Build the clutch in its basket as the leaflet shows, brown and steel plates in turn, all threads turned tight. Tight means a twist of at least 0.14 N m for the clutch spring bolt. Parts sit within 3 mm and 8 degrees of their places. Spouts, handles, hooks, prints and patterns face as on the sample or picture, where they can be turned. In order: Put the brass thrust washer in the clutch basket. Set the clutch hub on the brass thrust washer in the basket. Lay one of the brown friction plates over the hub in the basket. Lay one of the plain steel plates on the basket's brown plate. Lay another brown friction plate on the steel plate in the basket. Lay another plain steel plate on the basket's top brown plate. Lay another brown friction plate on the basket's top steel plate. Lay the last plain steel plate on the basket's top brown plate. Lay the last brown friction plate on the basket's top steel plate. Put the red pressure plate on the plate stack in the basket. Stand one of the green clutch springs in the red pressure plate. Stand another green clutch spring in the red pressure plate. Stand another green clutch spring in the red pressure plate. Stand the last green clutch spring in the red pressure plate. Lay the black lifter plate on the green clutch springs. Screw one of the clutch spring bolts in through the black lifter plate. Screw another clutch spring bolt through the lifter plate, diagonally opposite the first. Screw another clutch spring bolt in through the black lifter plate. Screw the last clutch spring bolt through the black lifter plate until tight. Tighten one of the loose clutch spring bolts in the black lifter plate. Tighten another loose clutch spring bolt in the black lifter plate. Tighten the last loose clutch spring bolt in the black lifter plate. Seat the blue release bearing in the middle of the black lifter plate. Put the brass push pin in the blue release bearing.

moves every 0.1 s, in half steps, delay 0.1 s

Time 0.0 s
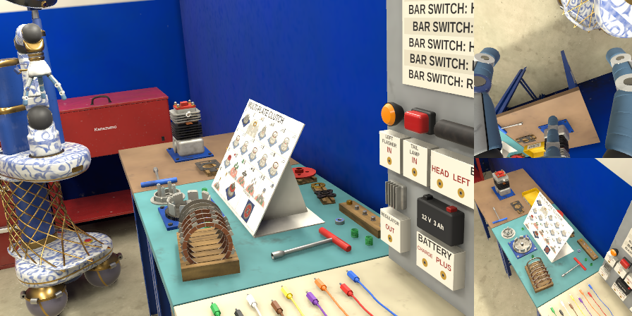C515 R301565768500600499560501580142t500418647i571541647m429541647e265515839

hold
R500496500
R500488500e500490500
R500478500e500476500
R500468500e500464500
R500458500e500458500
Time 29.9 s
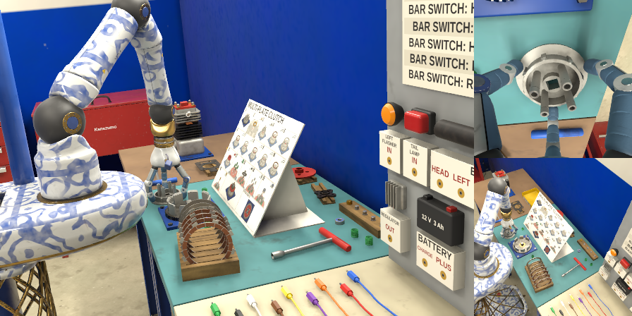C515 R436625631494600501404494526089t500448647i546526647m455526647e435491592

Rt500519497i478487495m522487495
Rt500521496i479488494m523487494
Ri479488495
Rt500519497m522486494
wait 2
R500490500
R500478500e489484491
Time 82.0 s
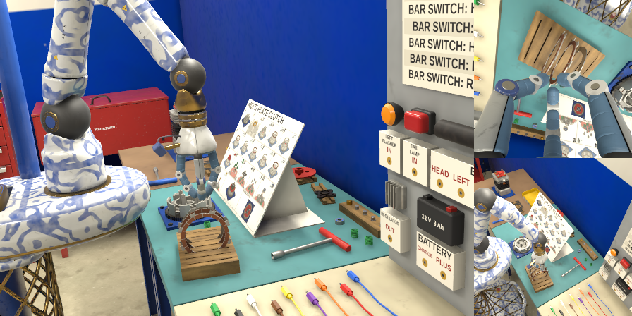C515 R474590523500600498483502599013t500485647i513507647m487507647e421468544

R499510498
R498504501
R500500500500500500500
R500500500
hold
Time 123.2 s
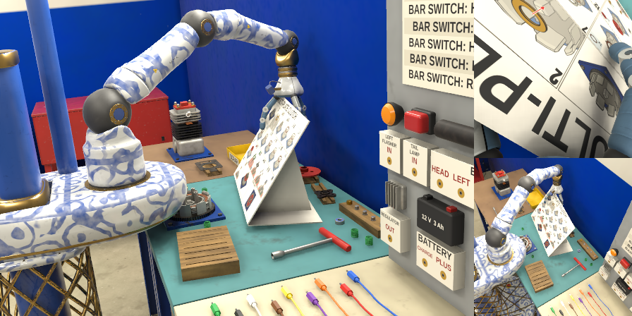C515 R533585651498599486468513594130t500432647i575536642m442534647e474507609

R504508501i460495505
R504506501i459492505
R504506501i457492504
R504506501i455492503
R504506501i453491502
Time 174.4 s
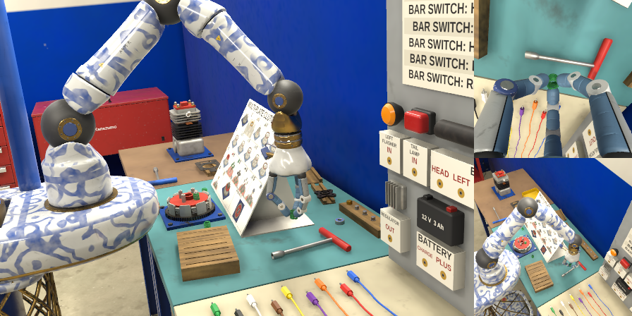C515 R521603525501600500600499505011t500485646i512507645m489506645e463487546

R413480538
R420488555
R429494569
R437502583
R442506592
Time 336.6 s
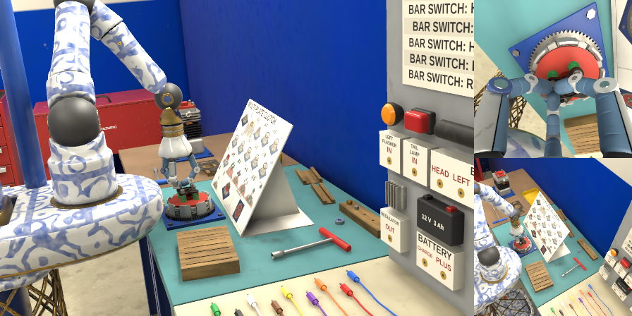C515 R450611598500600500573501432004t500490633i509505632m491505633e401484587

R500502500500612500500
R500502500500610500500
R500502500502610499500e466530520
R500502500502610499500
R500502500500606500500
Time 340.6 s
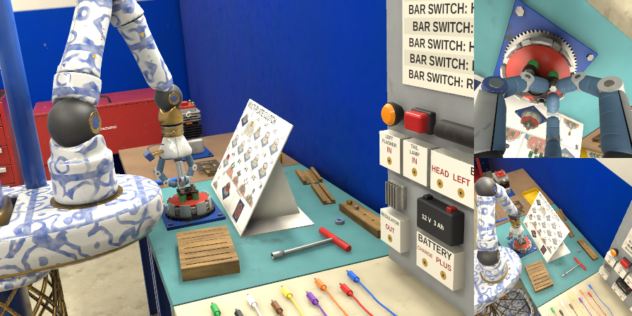C515 R451611597500600501459499591013t500485633i512507632m487507633e423476573

R500500500500392500500
R500500500500392500500
R500498500500392500500e519498486
R499498498500392500500
R500500500500392500500
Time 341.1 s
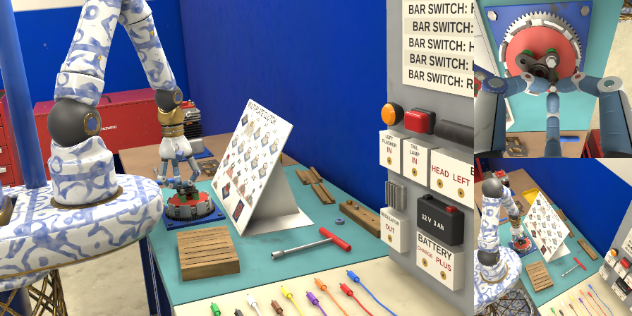C515 R451610597500600500401500516013t500485633i512507632m487507633e430475569

R500500500500396500500
R500500500502414499500
R500500500502436501500t500503500i498499500m502499500
R500500500501466502500t500505500i496498500m504498500
R500502500500488500500t500505500m504498500
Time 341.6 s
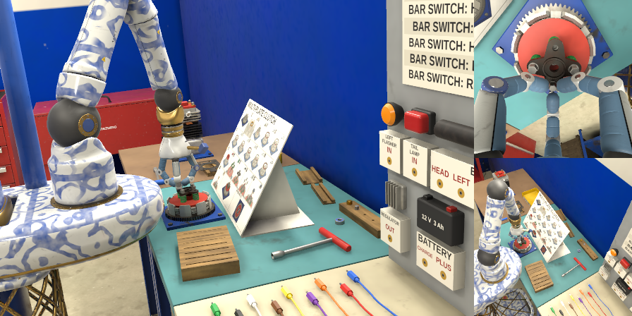C515 R451610597500600501421501438013t500486633i512507632m487507633e436475565

Rt500505500i496497500m504497500
Rt500499500i498499500m504497500
Rt500502498i496498497m504498497
Rt500503497i495497496m505498496
R500502500500506500500i496498496m504498496
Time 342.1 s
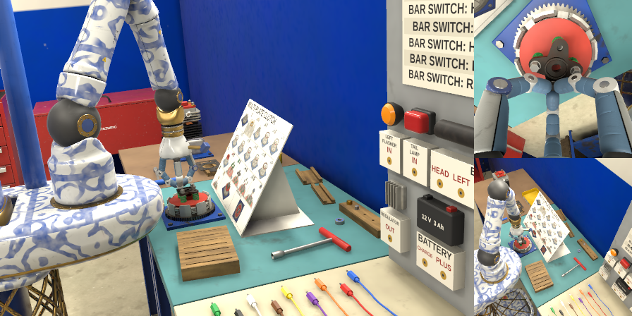C515 R451610597500600501425501434005t500489632i509505633m491505633e436475565

R500502500500524500500i496498497
R500500500500546500500
R499500498498574501500
R499502498498598501500
R499502498500608500500t500504498i495497497m505497497
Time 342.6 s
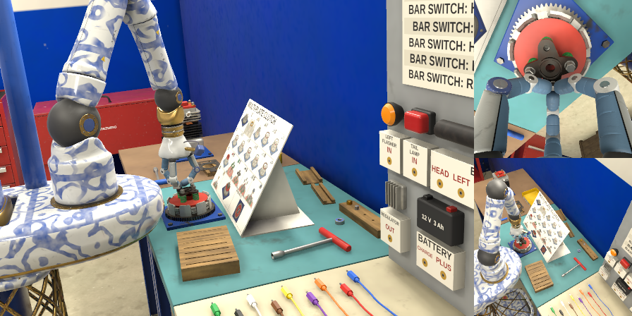C515 R451611597500600501405500468004t500490632i509505632m491505632e434475566

R499502498500610500500e473500521
R499502498500608500500t500505497i494496495m506497495
R500502500500610500500
R501502498500610500500t500506496i493495494m508496494
R499502498500610500500
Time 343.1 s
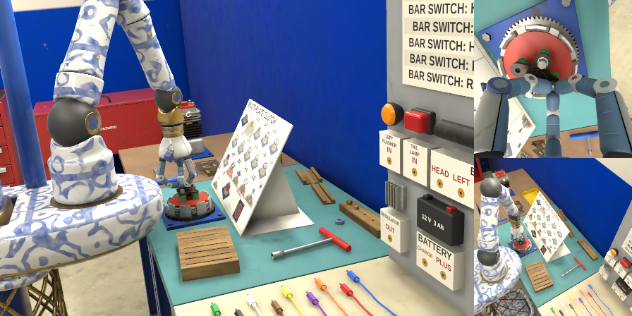C515 R451611598500600501421500561004t500490632i509505632m491505632e428475570

R499502498500610500500t500507496i491494493m509494493
R499502498500610500500
R499502498500610500500i490493492m510494492e469508522
R500502500500610500500
R500502500500610500500
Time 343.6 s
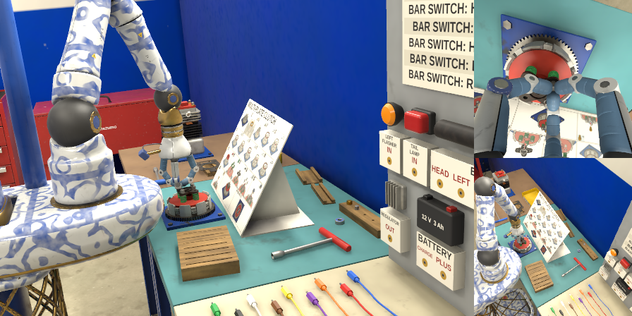C515 R450611598500600501507499600004t500490632i509506632m491506632e421476574

R502502499500610500500
R502502499500610500500
R500502500500610500500e467512522
R499502498502610499500
R499502498502610499500
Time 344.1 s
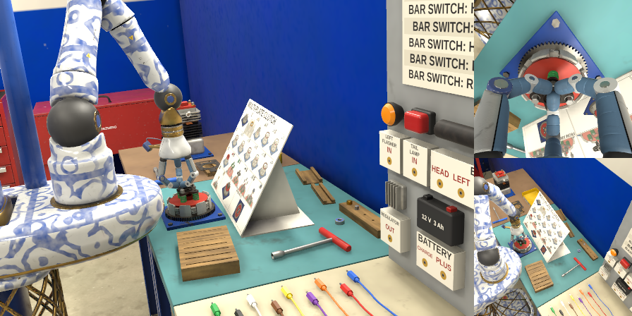C515 R450611598500600500587500550004t500490632i509506632m491505632e414478579

R501500498500610500500e466516525
R502500499500610500500
R500502500500610500500
R499502498502610499500e463522522
R500502500501610498500
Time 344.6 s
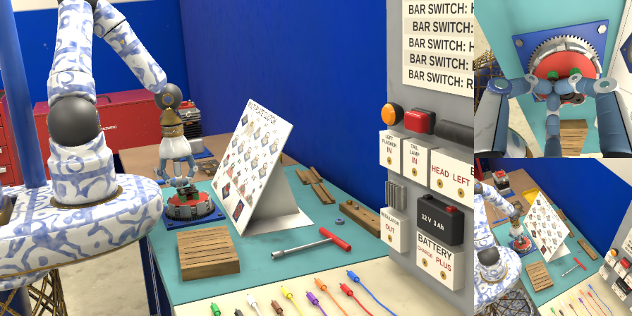C515 R450611598499600501590501455004t500490632i509505632m491505632e405482585

R500502500499610498500
R500502500500608500500
R500502500500608500500
R500500500502610499500e467528522
R500500500502610499500
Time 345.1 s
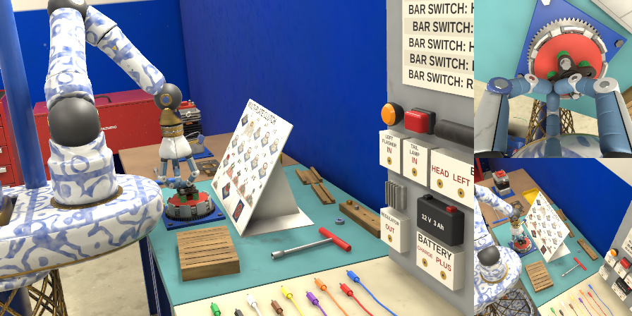C515 R450611598500600501513501401004t500490632i509505632m491505632e396488590

R500502500502610499500
R500500500500606500500e472530517
R500500500500588500500
R500500500500564500500t500506496i493494494m507495494
R499498498500534500500t500502499i497498498m503498498
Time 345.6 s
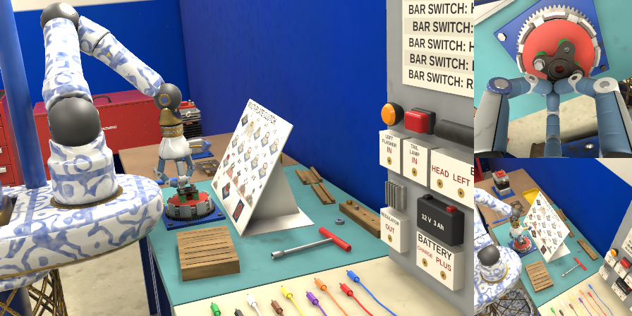C515 R450611598500600501431501427004t500490632i509505632m491505632e389495594

R499498498500512500500t500499500i501500500m499500500
Rt500498500i501501500m499501500
R500498500t500498500i502502500m498502500
Rt500496500i503502500m497502500
Rt500497500
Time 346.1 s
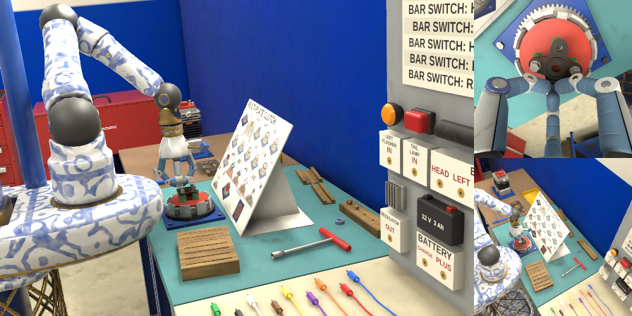C515 R450611598500600501424500435008t500488633i510506632m490506632e388495595

R502498499i502501500
R504490499500496500500
R510478497500488500500
R521460494500470500500
R537444491501450502500t500498500i502501500m497501500e526466475
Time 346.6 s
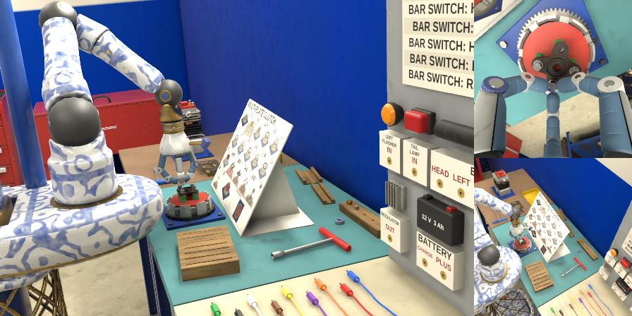C515 R451608597500600501428501430013t500485633i512507632m488507632e388494594

R557436487501426504500e548458473
R570436483501410504500t500498500e566456470
R578436483501400504500e573458466
R578434483499396504500
R578434483499396504500
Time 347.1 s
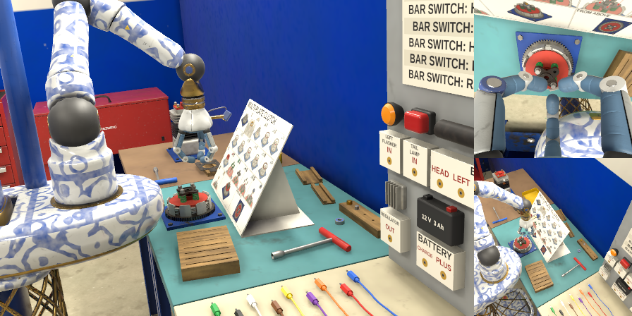C515 R468591594496600501495501400017t500483633i514508632m485508632e402483586

R580436482499396504500
R580436482499396502500
R580436482499394502500e555488475
R578434483499394502500e552494478
R578436483497394503500e550496479
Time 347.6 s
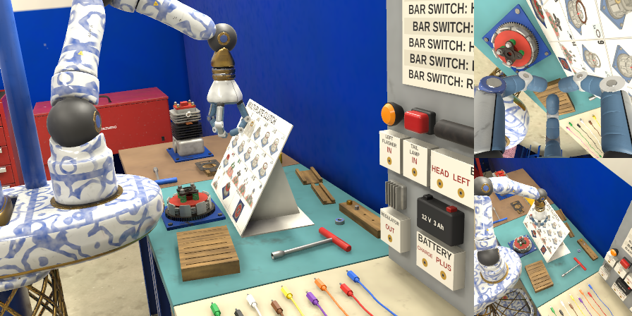C515 R488574589495600496578502437018t500483633i514508632m485508632e418477577

R578440483496396501500e548498479
R578448481496396501500e547500482
R576458483498396501500e545502482
R574466482498394499500e543504483
R570478483498394499500
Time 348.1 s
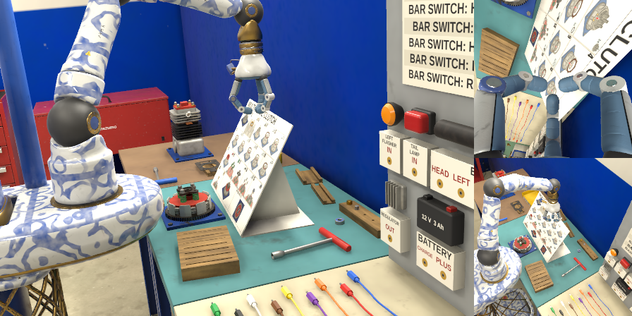C515 R509560584500600491597502526018t500483633i514508632m485508632e431477572

R568488482497396497500
R570494481497396497500
R570496481499394496500
R568498482499396496500
R568502482501398496500e543512475
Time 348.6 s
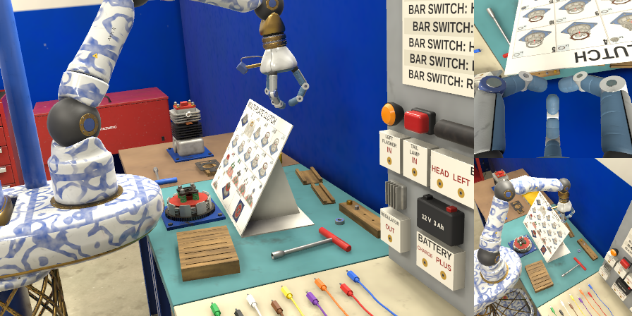C515 R527557579511599494536502593018t500483633i514508632m485508632e442478566

R567510480501408496500e546518480
R567522480501422496500
R565538480501440496500
R564556483501458498500
R562572484502476499500
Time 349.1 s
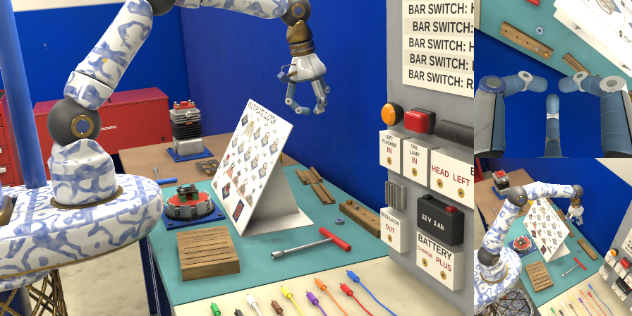C515 R545563575514599503467502594018t500483633i514508632m485508632e456484560

R562584484502490499500
R557592483
R554594484
R545594489
R536596489
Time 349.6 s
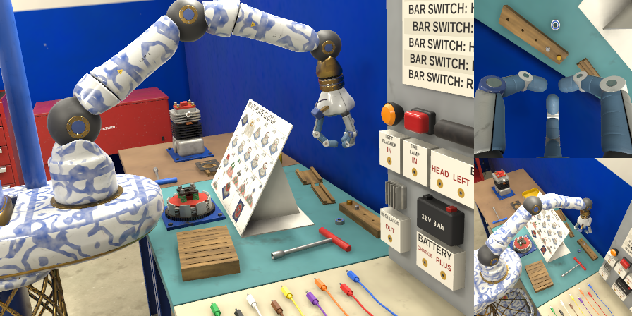C515 R560585570513599505460501592018t500483633i514508632m485508632e473500559

R525596493e531560507
R513594496
R506592500499500498500
R502584499
R498564501
